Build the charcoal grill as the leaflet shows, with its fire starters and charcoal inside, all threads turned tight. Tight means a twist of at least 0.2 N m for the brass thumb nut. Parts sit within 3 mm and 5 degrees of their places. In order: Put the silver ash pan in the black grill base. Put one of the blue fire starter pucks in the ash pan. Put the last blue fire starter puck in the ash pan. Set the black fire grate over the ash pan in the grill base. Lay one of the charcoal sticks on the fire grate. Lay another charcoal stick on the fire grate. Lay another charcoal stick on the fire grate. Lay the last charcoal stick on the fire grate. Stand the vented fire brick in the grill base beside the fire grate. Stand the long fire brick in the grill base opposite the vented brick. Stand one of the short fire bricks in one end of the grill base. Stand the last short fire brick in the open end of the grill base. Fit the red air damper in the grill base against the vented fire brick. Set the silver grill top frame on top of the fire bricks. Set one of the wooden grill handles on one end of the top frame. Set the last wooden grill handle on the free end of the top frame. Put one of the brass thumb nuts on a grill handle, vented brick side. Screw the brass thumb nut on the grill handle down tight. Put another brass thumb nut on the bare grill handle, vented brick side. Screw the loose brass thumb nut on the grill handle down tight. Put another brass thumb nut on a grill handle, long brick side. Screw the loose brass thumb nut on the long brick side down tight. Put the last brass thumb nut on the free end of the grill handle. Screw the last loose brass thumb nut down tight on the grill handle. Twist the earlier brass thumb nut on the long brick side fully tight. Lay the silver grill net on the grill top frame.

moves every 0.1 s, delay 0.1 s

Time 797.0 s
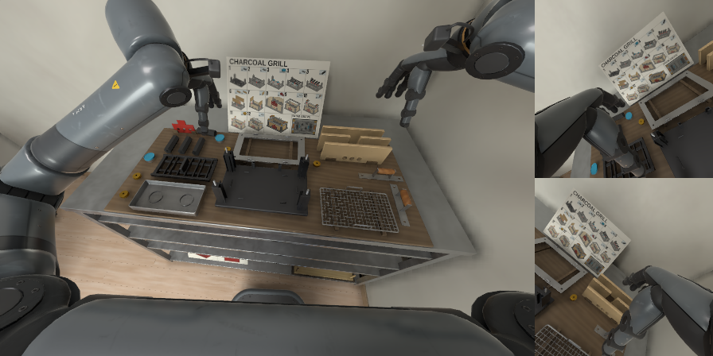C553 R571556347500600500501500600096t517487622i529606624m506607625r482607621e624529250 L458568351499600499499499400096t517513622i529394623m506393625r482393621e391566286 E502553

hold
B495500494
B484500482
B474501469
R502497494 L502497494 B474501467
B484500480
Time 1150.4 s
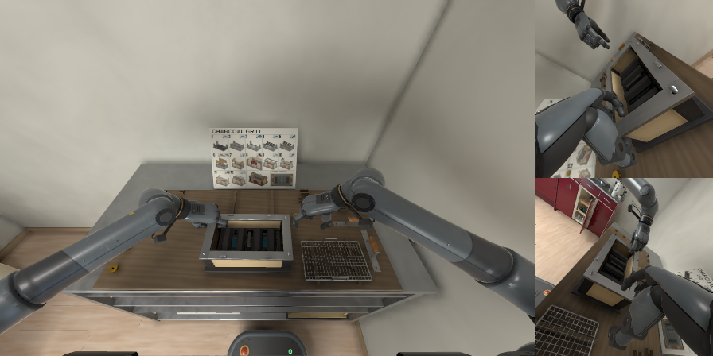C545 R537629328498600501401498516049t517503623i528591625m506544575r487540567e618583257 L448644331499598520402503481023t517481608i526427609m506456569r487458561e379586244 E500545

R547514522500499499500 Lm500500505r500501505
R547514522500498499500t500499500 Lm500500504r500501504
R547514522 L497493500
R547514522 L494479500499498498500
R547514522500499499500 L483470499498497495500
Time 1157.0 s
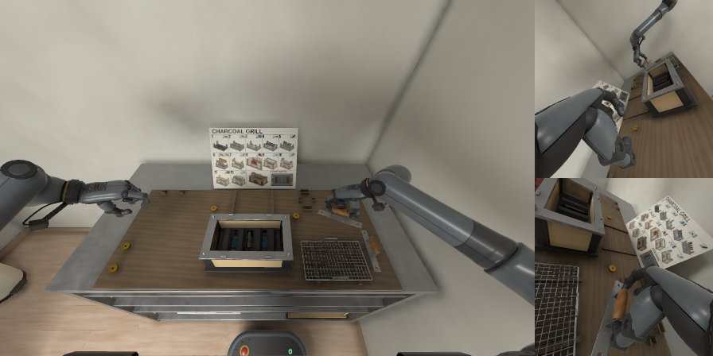C545 R561637345507599487427514567037t517511615i527583617m506545564r486542556e619581258 L397616328527595513414530459023t517481608i526427609m506456574r487460566e375576229 E500545

R466482492496519497500
R466482492496519497500
R467482492497519497500
R467482492497518498500
R467482492496518498500
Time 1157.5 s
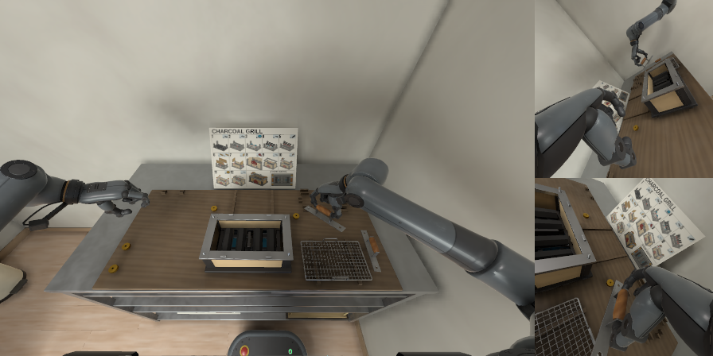C545 R545629341507598479452521585037t517511615i527583617m506545564r486542556e615585263 L397616328527595513414530459023t517481608i526427609m506456574r487460566e375576228 E500545

R467482492496518497500
R467482492496518497500
R467482491496519497500 L500500500
R468483488497519497500
R470482482501518497500
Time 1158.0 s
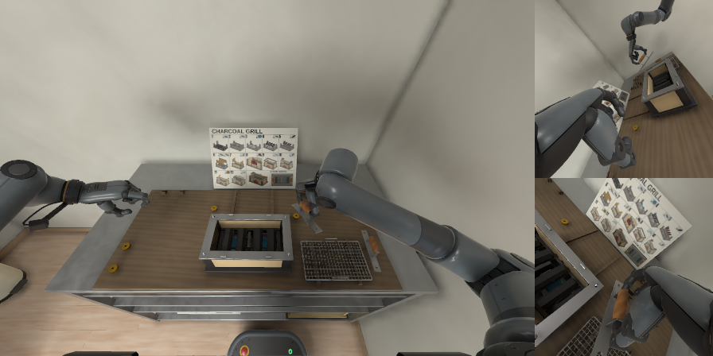C545 R526619334503596471488529595037t517511615i527583617m506545564r486542556e604590276 L397616328527595513414530459023t517481608i526427609m506456574r487460566e375576228 E500545

R472483477505516498500
R476490475508515498500
R482498477510513498500
R489510483513508499500
R494520490515503500500
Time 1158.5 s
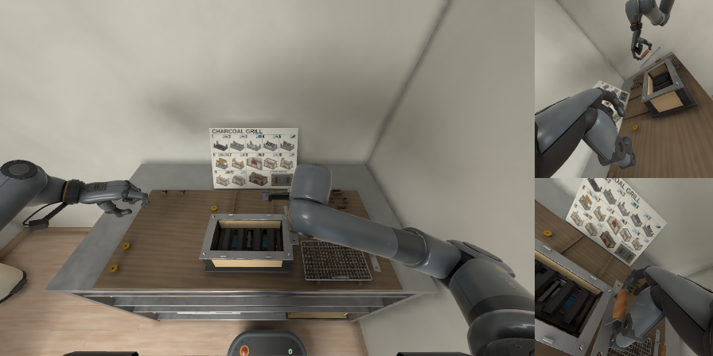C545 R517617324501599487510513599037t517511615i527583617m506545564r486542556e597594280 L397616328527595513414530459023t517481608i526427609m506456574r487460566e375576229 E500545

R498522494513501501500
R500518497509500501500
R500511499
hold
hold
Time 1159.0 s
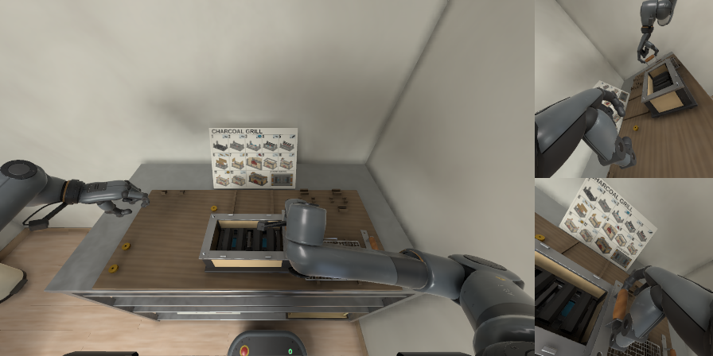C545 R516625323500600501510499599037t517511615i527583617m506545564r486542556e599596275 L397616328527595513414530459023t517481608i526427609m506456574r487460566e375576229 E500545

hold
hold
hold
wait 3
R501501499501501500500
R501503498503501500500
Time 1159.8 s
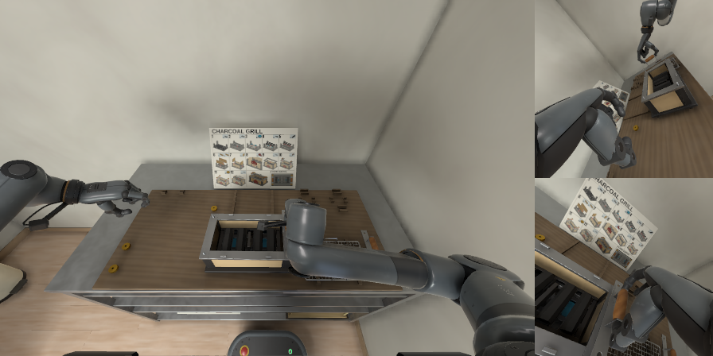C545 R516625323500600501510499599037t517511615i527583617m506545564r486542556e600596275 L397616328527595513414530459023t517481608i526427609m506456574r487460566e375576228 E500545

R502504497504501500500
R502504497
R501505499501501500500
R500505500t503514499r500501500e501499500
R499506500e502498501
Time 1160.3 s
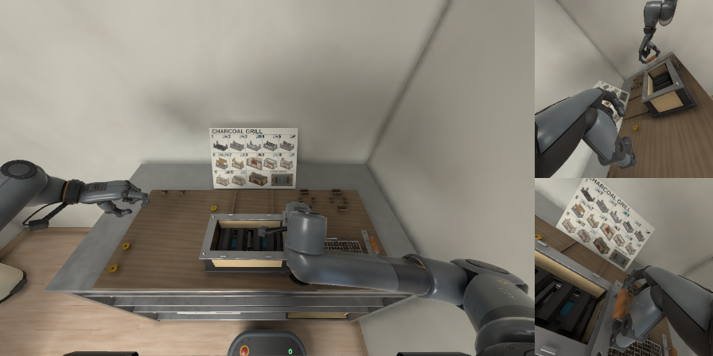C545 R516627323500600505512495599037t517511615i527583617m506545564r486542556e600597273 L397616328527595513414530459023t517481608i526427609m506456574r487460566e375576229 E500545

R500505500e501499500
R500505500
R500505499
R500505499
R500505500
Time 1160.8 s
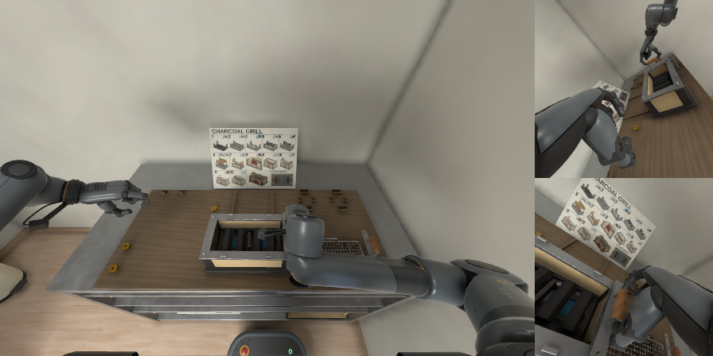C545 R516630322500600505512495599037t517510616i527583617m506545564r486543556e601597273 L397616328527595513414530459023t517481608i526427609m506456574r487460566e375576229 E500545

R500506500
hold
R500499500
hold
R500500500
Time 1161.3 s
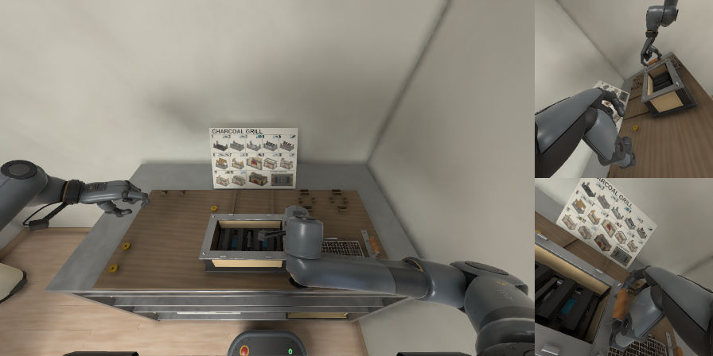C545 R516632323500600505512495599037t517511616i527583617m506545564r486543556e601597272 L397616328527595513414530459023t517481608i526427609m506456574r487460566e375576229 E500545

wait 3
Rt502512498i498487498
Rt501506499i499494499
Rt500500501i500500501
Rt500499502i500501502
Rt500500503i500502504
Rt500499504i500502504
Rt500499504i500502504
hold
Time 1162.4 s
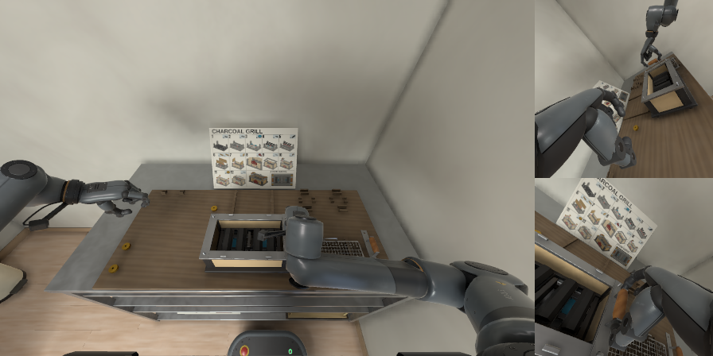C545 R516632323500600505512495599041t517508619i527586622m506545564r486543556e601597272 L397616328527595513414530459023t517481608i526427609m506456574r487460566e375576229 E500545

Rt500498502m500499504r500498504
R500490499t500497501i500501500m500500506r500497506
R501478500m500500506r500498507
R501472502494500500500m500500506r500499506
R502473504487500500500t500498500i500502501m500499505r500500504
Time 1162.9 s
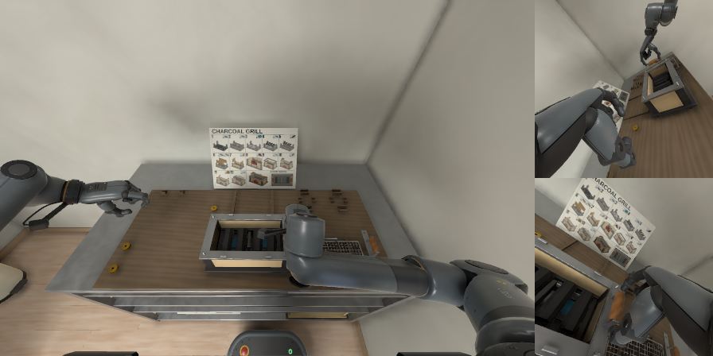C545 R517626323500600504512496599045t517505622i527588623m506545570r487540563e600596274 L397616328527595513414530459023t517481608i526427609m506456574r487460566e375576229 E500545

R504478506482500500500t500496502i500503502m500499504
R508484508481500500500r500500501e494494514
R521492515483500502500t500498501r500500501
R537502522486500504500
R549512522490501505500
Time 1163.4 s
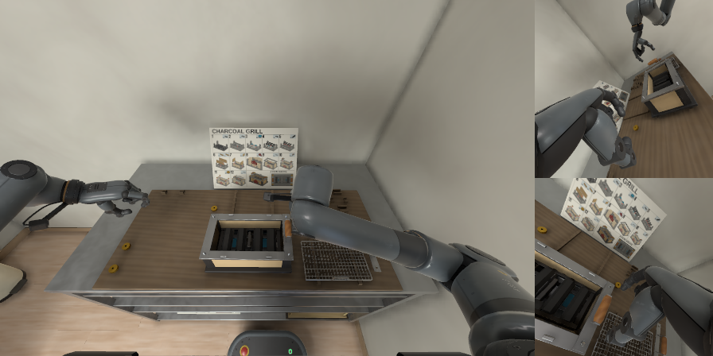C545 R523617327498596473512527596050t517501624i528591625m506544574r487540566e601593277 L397616328527595513414530459023t517481608i526427609m506456574r487460566e375576228 E500545

R553518518495501505500
R553520510500501504500
R553520503503501504500
R553519499505502504500
R554519496505502504500
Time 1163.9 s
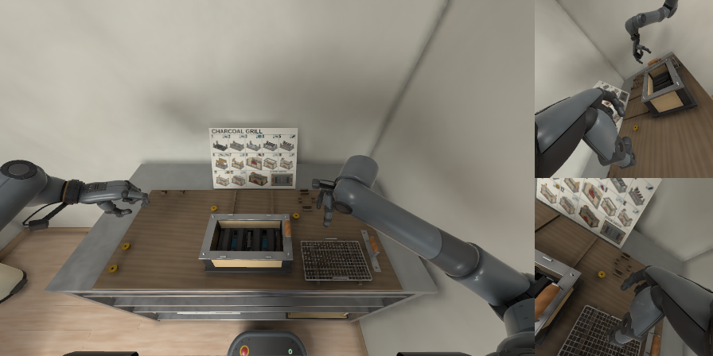C545 R550627334489594469511532594050t517501624i528591625m506544574r487540567e616588256 L397616328527595513414530459023t517481608i526427609m506456574r487460566e375576228 E500545

R554520493506502504500
R553521490508502504500
R552520487510503504500
R551520484511503504500
R551521482511503504500
